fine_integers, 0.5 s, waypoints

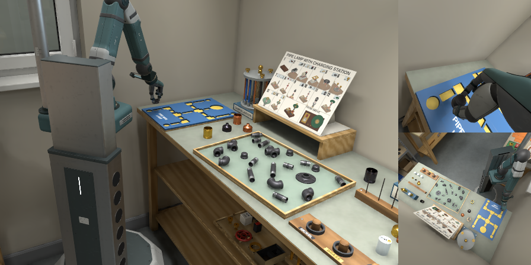R 468 -69 87, 5 7 -100, 95 -31 3, 13, tips 16 27 124, 16 67 125, 6 45 63. Base. Camera -1240 -811 743, 87 26 -41, 29 -96 3
46794,-6862,8686,-25200,-18292,-1259,1329,1570,2736,12436,1589,6668,12543,635,4461,6272,0,0,0

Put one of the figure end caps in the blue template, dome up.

47517,-2463,8690,-24109,-19669,-1179,0,1689,3959,12093,1738,5381,12211,637,4470,6275,0,0,1
